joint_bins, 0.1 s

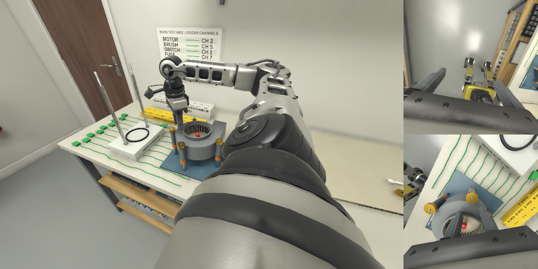R joints 47 91 -43 103 -89 94 -37, 353 -476 175, 0 0 -100, 76 -65 0, 37. L joints 155 41 -110 105 -38 102 -119, 300 165 442, 0 0 -100, 0 -100 0, 110. Torso joints 407. Base. Head -66 38. Camera 76 -79 493, 32 -72 -61, -91 -41 0

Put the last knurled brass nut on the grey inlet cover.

137 147 110 132 137 117 105 86 128 128 128 127 128 128 128 255 127 128 128 128 128 128
